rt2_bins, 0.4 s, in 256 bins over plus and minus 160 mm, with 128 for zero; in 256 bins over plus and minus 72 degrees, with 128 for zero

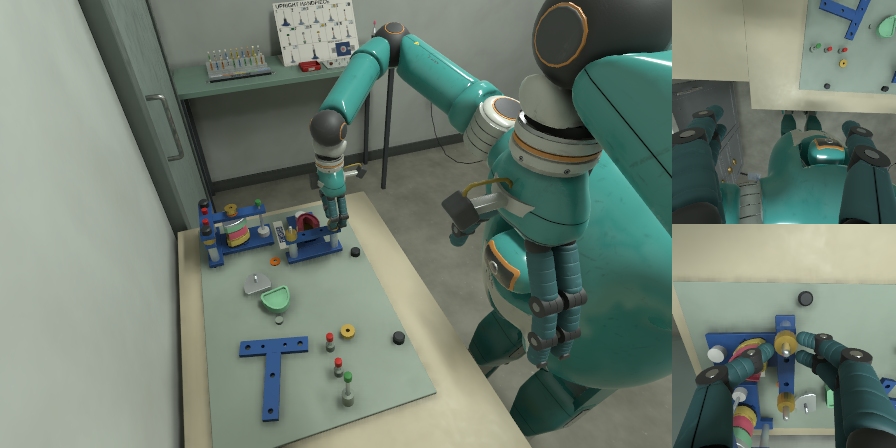R 379 -337 111, 0 0 -100, -7 100 0, 24, tips 0 -20 144, 12 22 146, -12 20 146. L 343 146 406, 0 0 -100, 0 -100 0, 126, tips 0 75 145, 12 -74 147, -12 -74 147. Base. Camera 565 336 707, -21 -72 -66, -95 30 -2

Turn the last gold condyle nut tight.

0 182 130 142 128 128 149 189 128 125 129 128 128 128 128 130 128 128 128 128 128 128 128 0 128 128 128 128 128 128 128 128 128 128 128 128
